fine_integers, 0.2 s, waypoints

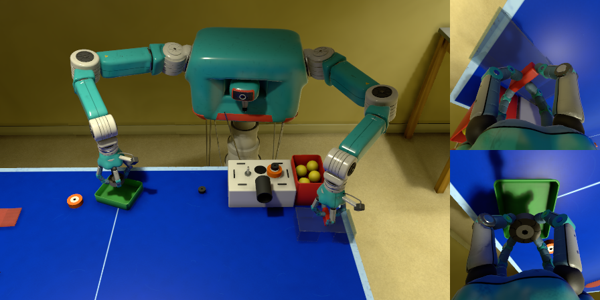R 469 -418 839, 0 0 -100, 49 -87 0, 43, tips 0 -28 122, 28 0 122, 0 28 122, -28 0 122. L 581 264 839, 1 0 -100, 100 6 1, 49, tips 0 29 122, 14 0 117, 0 -33 122, -9 0 114. Base. Camera 1377 7 1773, -75 -5 -65, -7 100 0
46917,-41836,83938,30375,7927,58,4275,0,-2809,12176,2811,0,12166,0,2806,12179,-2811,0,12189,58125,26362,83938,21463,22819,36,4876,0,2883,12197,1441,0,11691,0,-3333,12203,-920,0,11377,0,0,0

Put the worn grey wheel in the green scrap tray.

47184,-41625,82791,30367,7950,61,2805,0,-149,10774,-890,0,9962,0,-941,9828,939,0,9839,58123,26365,83973,21456,22811,33,3415,0,-229,10584,-561,-1100,10388,-800,1767,8203,1866,-100,7600,-2,-1,4
